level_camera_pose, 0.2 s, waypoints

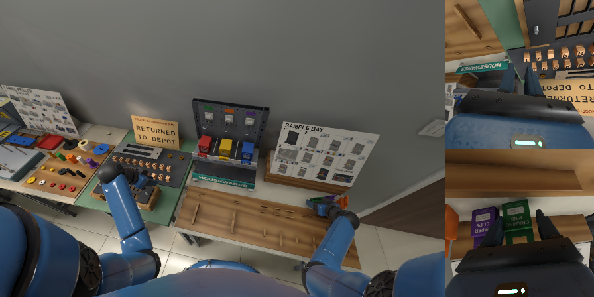R 493 889 345, -5 76 64, -100 0 -8, 66. L -325 709 372, 26 91 33, -80 1 60, 24. Base. Camera 925, 0 78 62, 100 0 0
R623722336495576564400500492066 L419677343526591533420501560024 B500500500

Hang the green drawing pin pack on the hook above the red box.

R623722336495577564400500492028
